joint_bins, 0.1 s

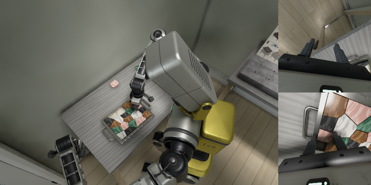R joints 93 40 -116 127 77 -70 -94, 314 -131 838, 0 0 -100, -5 100 0, 49. L joints 76 55 -81 97 -98 89 -120, 460 279 882, -1 0 -100, 32 -95 0, 59. Torso joints 390. Base. Camera 113 392 1766, 20 -54 -82, -94 -35 0

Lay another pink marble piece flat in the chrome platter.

128 128 128 128 128 128 128 149 128 128 128 128 128 128 128 136 128 128 128 128
